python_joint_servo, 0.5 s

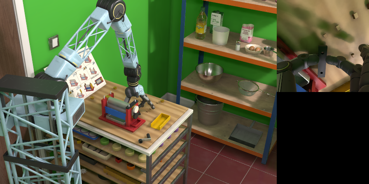R joints 29 49 4 114 -21 14 49, 599 -269 36, 5 -6 -100, 56 -83 7, 14, tips 0 -21 158, 30 101 173, 0 17 160, -30 104 172. Torso joints 684. Base. Camera -1330 -820 1347, 83 23 -51, 27 -96 0
arm.servo_j([0.513, 0.856, 0.078, 1.983, -0.362, 0.251, 0.862])
arm.gripper.move(0.014)
arm.move_thumb(0.000, -0.021, 0.158)
arm.move_index(0.030, 0.101, 0.173)
arm.move_middle(0.000, 0.017, 0.160)
arm.move_ring(-0.030, 0.104, 0.172)
torso.move(0.684)
base.move(0.000, 0.000, 0.000)

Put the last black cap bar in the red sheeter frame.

arm.servo_j([0.536, 0.833, 0.105, 1.992, -0.405, 0.275, 0.897])
arm.gripper.move(0.000)
arm.move_thumb(0.000, -0.005, 0.148)
arm.move_index(0.030, 0.096, 0.175)
arm.move_middle(0.000, -0.007, 0.145)
arm.move_ring(-0.030, 0.096, 0.175)
torso.move(0.683)
